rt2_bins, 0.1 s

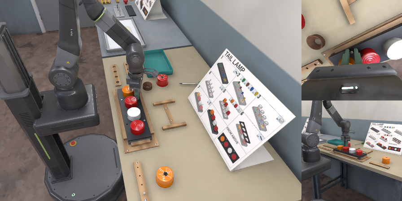R 372 -113 49, 0 0 -100, -36 -93 0, 15. Base. Camera 236 -892 760, 18 70 -69, 97 -25 0

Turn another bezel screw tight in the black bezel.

0 128 128 128 128 128 128 255 128 128 128
